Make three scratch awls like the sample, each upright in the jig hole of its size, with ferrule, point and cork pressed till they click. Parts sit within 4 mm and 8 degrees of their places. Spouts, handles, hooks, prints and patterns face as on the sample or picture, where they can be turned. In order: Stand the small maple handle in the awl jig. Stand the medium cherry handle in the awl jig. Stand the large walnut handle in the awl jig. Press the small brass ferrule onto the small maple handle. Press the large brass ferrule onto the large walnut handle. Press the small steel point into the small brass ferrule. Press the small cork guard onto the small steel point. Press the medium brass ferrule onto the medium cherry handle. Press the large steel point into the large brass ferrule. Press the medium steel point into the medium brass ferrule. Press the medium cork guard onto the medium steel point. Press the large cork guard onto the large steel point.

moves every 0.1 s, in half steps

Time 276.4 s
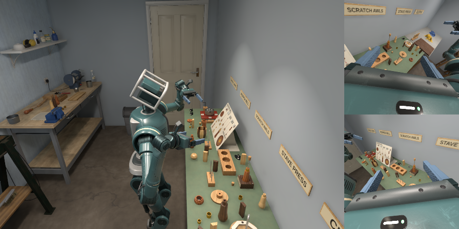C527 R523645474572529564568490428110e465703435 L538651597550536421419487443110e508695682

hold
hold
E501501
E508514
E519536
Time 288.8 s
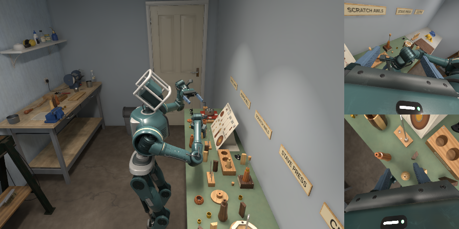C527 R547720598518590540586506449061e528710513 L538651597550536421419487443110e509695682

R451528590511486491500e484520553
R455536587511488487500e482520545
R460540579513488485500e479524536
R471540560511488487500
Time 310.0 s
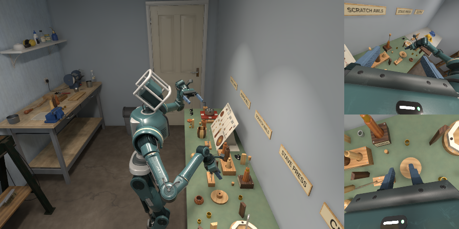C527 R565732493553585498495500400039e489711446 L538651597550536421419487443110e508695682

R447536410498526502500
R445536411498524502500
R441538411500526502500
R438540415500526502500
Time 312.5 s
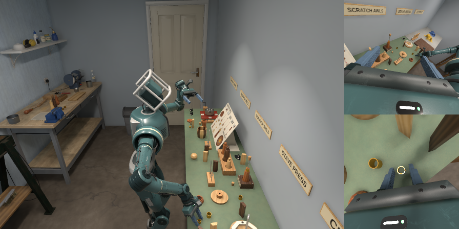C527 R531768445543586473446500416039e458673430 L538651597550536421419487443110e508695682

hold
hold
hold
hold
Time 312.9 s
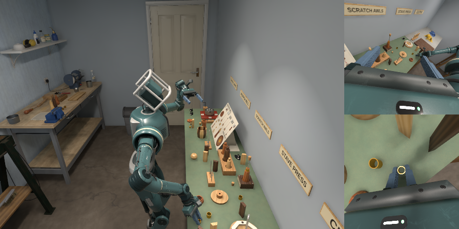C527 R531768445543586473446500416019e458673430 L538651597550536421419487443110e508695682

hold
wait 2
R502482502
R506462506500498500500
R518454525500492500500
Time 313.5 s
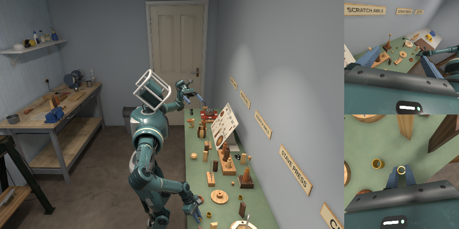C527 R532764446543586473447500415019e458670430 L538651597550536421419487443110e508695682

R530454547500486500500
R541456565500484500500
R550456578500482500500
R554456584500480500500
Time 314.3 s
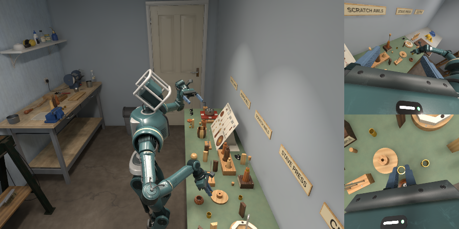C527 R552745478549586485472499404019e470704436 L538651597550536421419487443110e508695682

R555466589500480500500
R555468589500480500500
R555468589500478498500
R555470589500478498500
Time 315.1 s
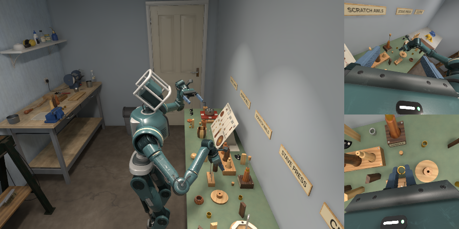C527 R576732516550586500502498400019e507717463 L539651597550536421419487443110e508695682

R555478593502480498500
R555484593500478498500
R555492591500478500500
R553504588502480500500
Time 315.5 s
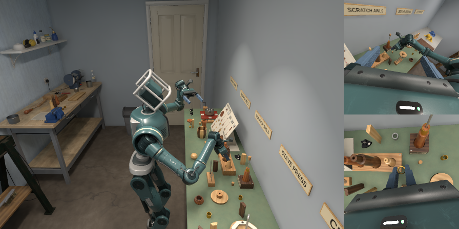C527 R587728534550586507516498401019e520713478 L538651597550536421419487443110e508695682

R548518580502482498500
R534534557500486498500
R518540529500490498500
R507528511502494500500
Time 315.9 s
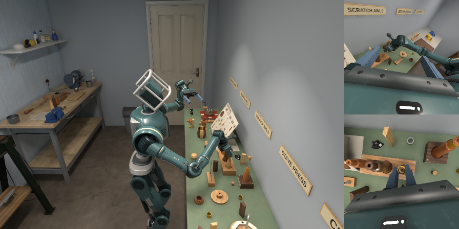C527 R596734549549586513529498404019e524712488 L539651598550536421419487443110e508695682

hold
hold
hold
R498506498
R496510496500500498500
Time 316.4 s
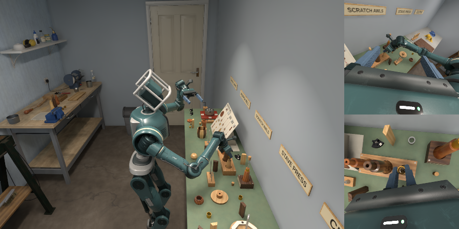C527 R597735550548586514530499405019e523713488 L538651597550536421419487443110e508695682

R496510496
R498508500
R500510500
R500514500
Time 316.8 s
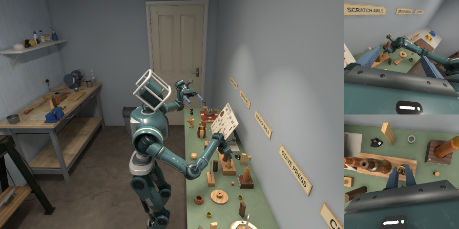C527 R596738549549586514530499405019e522714487 L538651597550536421419487443110e508695682

R500518500
R500522500
R500514500
hold
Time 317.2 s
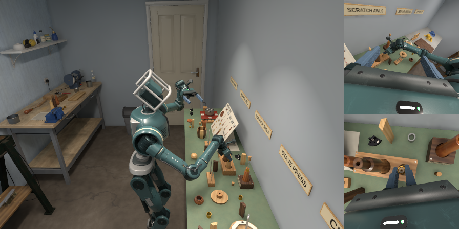C527 R596741549549586514530499405019e521716487 L539651597550536421419487443110e508695682

hold
hold
R500514500500500502500
R500526500500500504500
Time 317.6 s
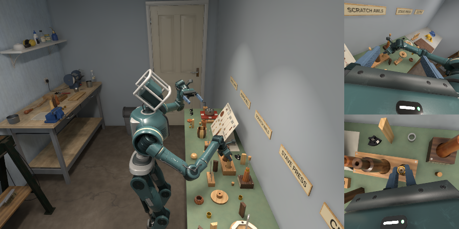C527 R596742549549586515530499405019e521716487 L538651597550535421419487443110e508695682

R498536498498500506500
R498544498497500508500
R498548498
R498552498497502510500
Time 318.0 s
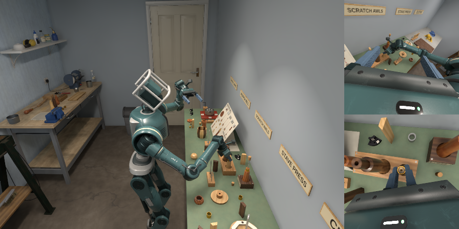C527 R596743549550586515530499405019e521716487 L537651597550535421419487443110e508695682

hold
R496546498497500510500
R498532498497500508500
R498514498500500506500
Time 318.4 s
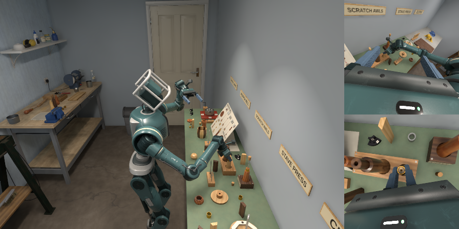C527 R596743549549586515530499405019e521716487 L538651597550535421419487443110e508695682

R498500498500500504500
R498486498500500502500
R500484500
hold
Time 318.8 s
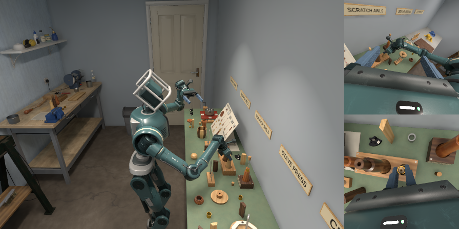C527 R596741549549586515530500405019e522715487 L538651597550536421419487443110e509695682

hold
hold
R498506498
R498514498
R498514498
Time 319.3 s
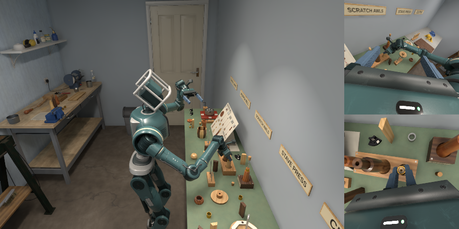C527 R596742549549586515530500405019e521716487 L538651597550536421419487443110e508695682

R500508500498500500520
hold
hold
R500502500
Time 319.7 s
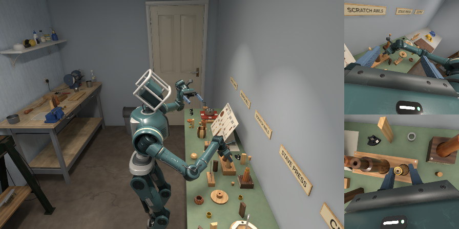C527 R596743549549586515530499405039e521716487 L538651597550536421419487443110e508695682

hold
hold
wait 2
R488482497
R479462492500500500506e499498490
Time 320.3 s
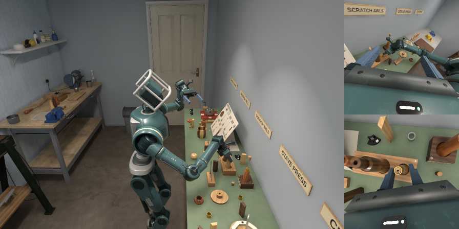C527 R595742549549586514530499405039e521716486 L539651597550536421419487443110e508695682

R477452488500502500500
R479458480500504500500
R489474459500508500500
R499490434500512500500
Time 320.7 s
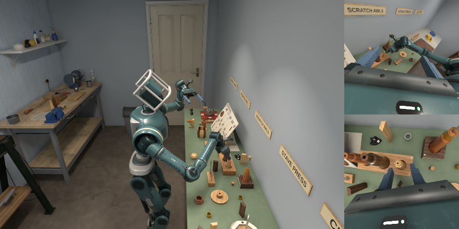C527 R591733544550586513527499404045e520715482 L538651598550536421419487443110e509695682

R499504412500516500500
R494512397500518500500
R486520393500518498500
R480522392500520498500
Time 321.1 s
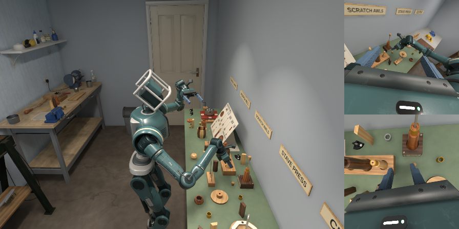C527 R590735523552585507515499401045e512716468 L538651597550536421419487443110e509695682

R470522395500520498500
R462522397498520500500
R456524400498520500500
R451526406500520498500
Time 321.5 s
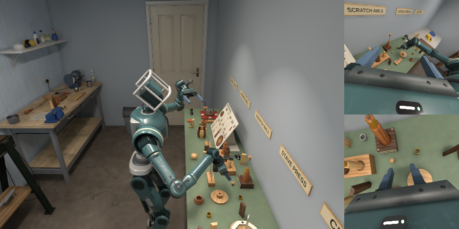C527 R582740500553585499500499400045e498716454 L538651597550536421419487443110e509695682

R445526409500520498500
R439524409500520500500
R435524413500520500500
R432526416500520500500
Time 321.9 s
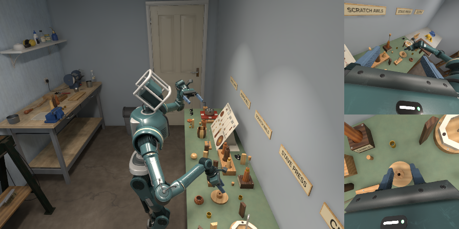C527 R568746481553584491485499401045e480710441 L538651597550536421419487443110e509695682

R428528420498520498500
R426526424498520498500
R423528428500520500500
R425530434500520500500
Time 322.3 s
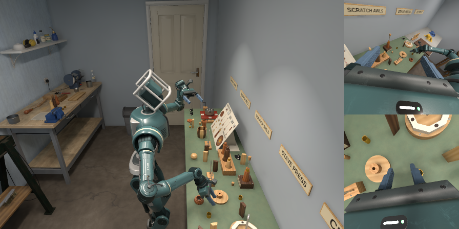C527 R552752464552584483470499405045e462692432 L538651597550535421419487443110e509695682

R440528449500516500500
R459526465500510500500
R479516482500506500500
R492506493
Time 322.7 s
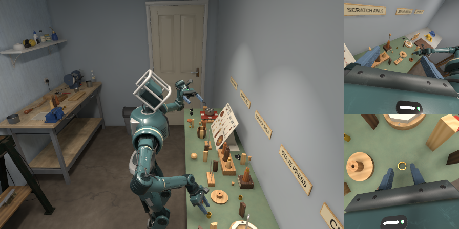C527 R543757456551583479462500408045e459678430 L538651597550536421419487443110e509695682

hold
hold
hold
hold
R506516498
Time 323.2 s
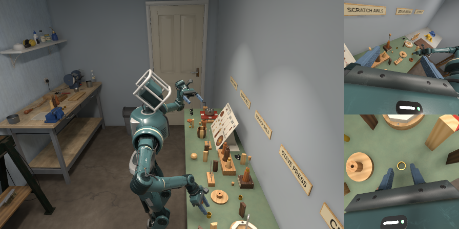C527 R543757456551583479462500408045e459678430 L538651597550536421419487443110e509695682

R512530499
R514540497
R512540495
R510534495
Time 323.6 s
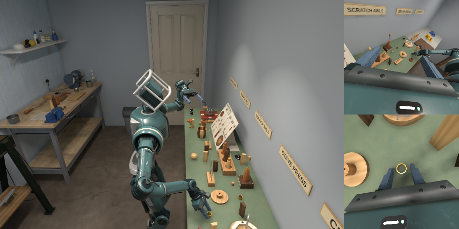C527 R546765455551583479462500408045e459688431 L538651597550536421419487443110e509695682

R508524495
R504512498
hold
R500500500
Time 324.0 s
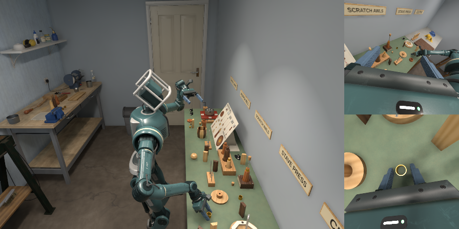C527 R546768455551583479462500408045e459692431 L538651597550536421419487443110e509695682

R500500500500500500460
R500500500500500500460
R500500500500500500460
R500500500500500500467
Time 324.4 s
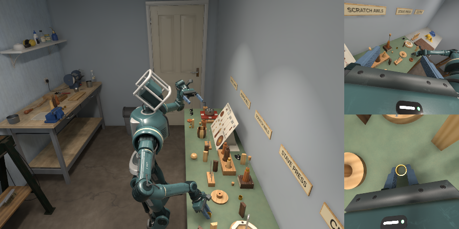C527 R546768455551583479462500408025e459692431 L538651597550536421419487443110e509695682

hold
hold
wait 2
R502480500
R508462505500498500500
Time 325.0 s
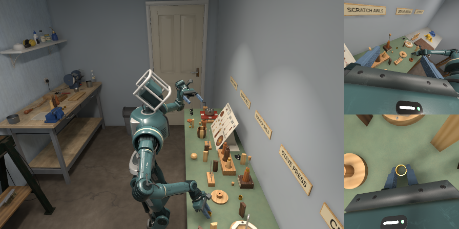C527 R547766455551583479462500408025e459691431 L538651597550536421419487443110e509695682

R524458522500492500500
R541464539500488500500
R558466557500484500500
R569464570500482500500
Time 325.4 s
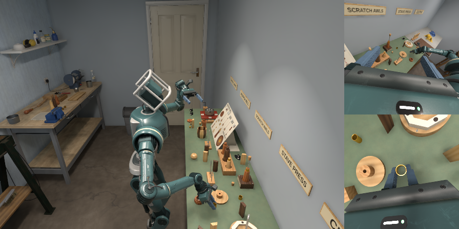C527 R557757464553583484471499404025e463698433 L538651597550536421419487443110e509695682

R572464580500480500500
R570464584500478498500
R568466586500478498500
R565468587500480500500
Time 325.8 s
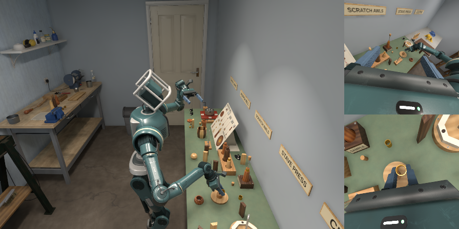C527 R570750480555583491485499401025e479713442 L538651597550536421419487443110e509695682

R561468589500480500500
R559466591500480500500
R555466595500480498500
R551468594500480498500
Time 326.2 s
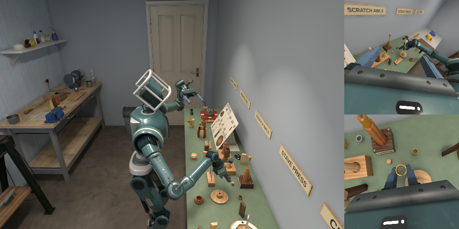C527 R584742503555583500502499400025e497718455 L538651597550536421419487443110e509695682

R547468596502480500500
R544466600502480500500
R538468601500480500500
R534468601500478500500
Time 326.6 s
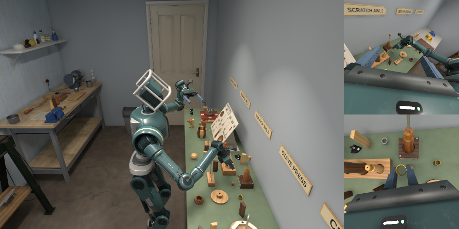C527 R593736522554584507515499401025e512717469 L539651597550536421419487443110e509695682

R530468605500478500500
R526468606500480500500
R518470608502480498500
R512470607502480498500
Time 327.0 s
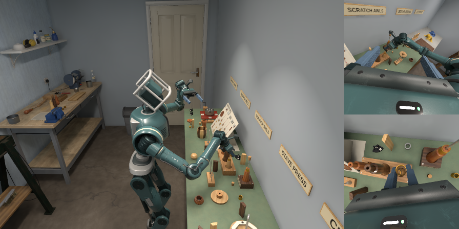C527 R599728548552584517532499405025e523712484 L539651597550536421419487443110e509695682

R504472607500480500500
R498478602500480500500
R491490586500484500500
R489502559502488500500
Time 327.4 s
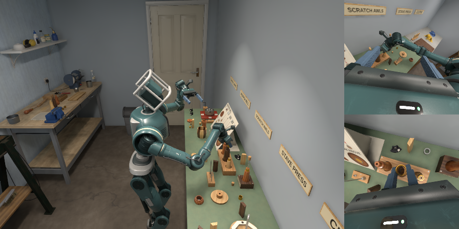C527 R598725568549584523544499410025e529707499 L538651598550536421419487443110e509695682

R494504530
R497502508500498500500
hold
hold
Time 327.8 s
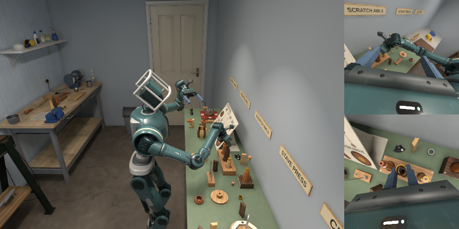C527 R598725570549584524546499411025e529707501 L538651597550536421419487443110e509695682

R498504498
R498510498
R498516498
R500518500
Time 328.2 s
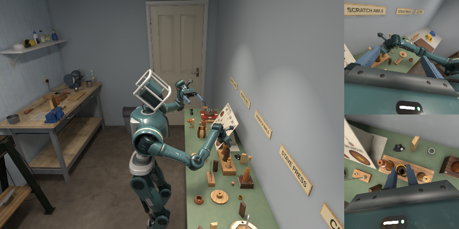C527 R597727570549584524546499411025e528708500 L538651597550536421419487443110e509695682

R500522500
R500524500
R500516498
hold
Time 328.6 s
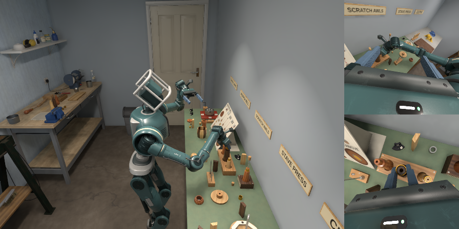C527 R597732570549584524546499411025e527710500 L538651597550536421419487443110e509695682

hold
hold
R500504500
R500512500
R500524500
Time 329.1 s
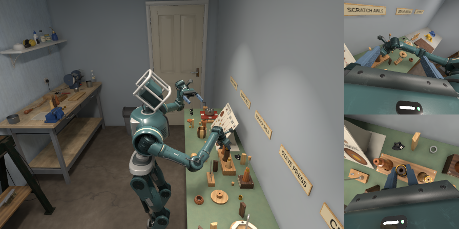C527 R597733570549584524546499411025e527710500 L538651597550536421419487443110e509695682

R500530500500500502500
R498534498498500506500
R498544498495500508500
R498550498
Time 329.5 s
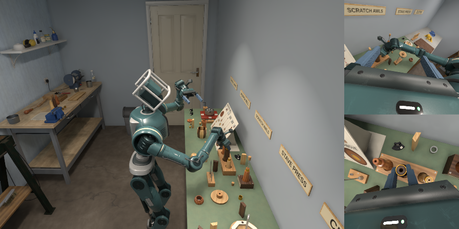C527 R597734570550583525546498411025e527711500 L538651597550535421419487443110e508695682

R498552498495500510500
R498552498
R498548498
R498534498497500508500
R500516498500500504500e496510504
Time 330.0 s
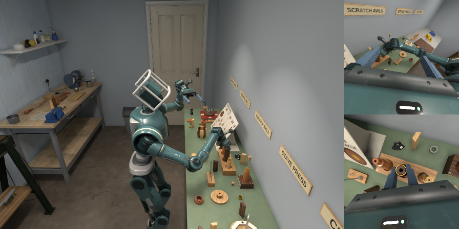C527 R597734570550583525547499411025e527711500 L538651597550535421419487443110e508695682

R500500500
R500488500500500502500
R500486500
hold
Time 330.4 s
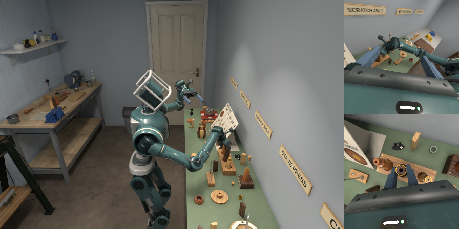C527 R598732570549584525546499411025e527711500 L539651597550536421419487443110e509695682

hold
hold
R500506500
R498512500
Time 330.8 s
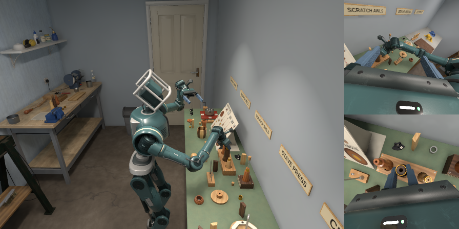C527 R597733570549584525546499411025e527711500 L538651597550536421419487443110e509695682

R498510500
R500504500500502498520
hold
R500502500500500500500
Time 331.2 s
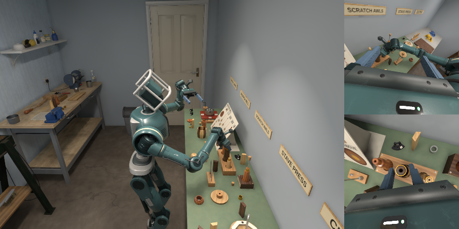C527 R597734570550583524546499411044e526712500 L538651597550536421419487443110e509695682

hold
hold
hold
R490482493
R479462488
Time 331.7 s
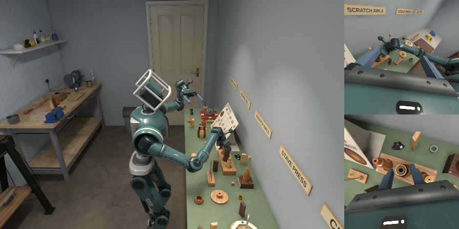C527 R597733570549583525546499411045e527712499 L539651597550536421419487443110e508695682

R475452484
R475452480500502502500
R477450462500506502500
R474448444500510502474
